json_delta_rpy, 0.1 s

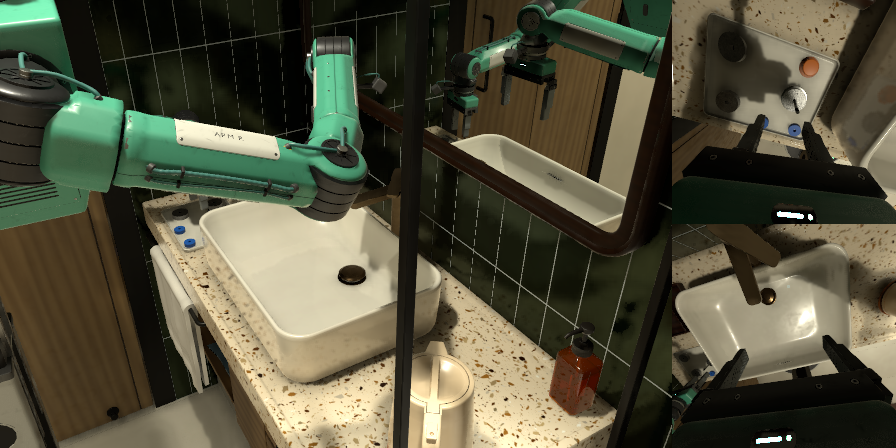R 607 45 1178, 0 0 -100, 0 -100 0, 110. L 388 467 919, 1 1 -100, 21 -98 -1, 55. Base. Camera 138 -1040 1746, 33 78 -52, 91 -41 -3

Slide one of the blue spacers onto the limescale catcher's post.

{"left": {"position": {"x": -14.8, "y": 7.6, "z": -8.3}, "rotation": {"roll": 0.0, "pitch": 0.0, "yaw": -2.6}, "grip": 0.47}}
